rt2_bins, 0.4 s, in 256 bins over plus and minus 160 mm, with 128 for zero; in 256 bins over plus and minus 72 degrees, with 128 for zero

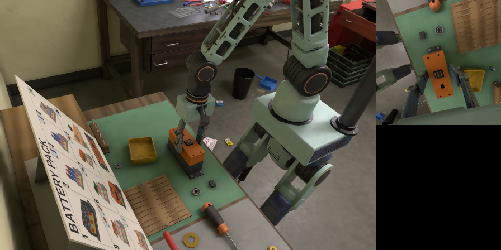R 367 -82 96, 1 0 -100, 100 0 1, 64. Base. Camera 790 469 795, -44 -60 -67, -85 51 11

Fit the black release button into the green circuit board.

0 122 157 150 128 129 124 203 128 128 128
